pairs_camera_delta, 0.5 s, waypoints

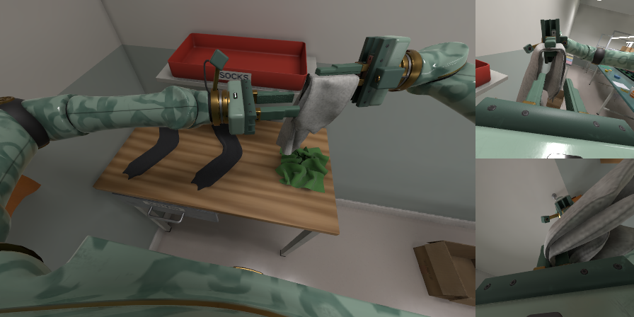R 156 -151 332, -100 7 -2, 4 79 61, 5. L 102 -107 356, 100 -5 2, 5 80 -59, 34. Base. Head 11 54. Camera 1432, 0 -58 -81

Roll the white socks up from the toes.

R: position x=-33 y=+2 z=+1 rotation rx=+0.3 ry=+0.2 rz=-0.5 grip=+1 | L: position x=+0 y=+0 z=+0 rotation rx=-0.2 ry=+0.1 rz=-0.1 grip=-6 | base forward=+0 left=+0 turn_left=+0.0
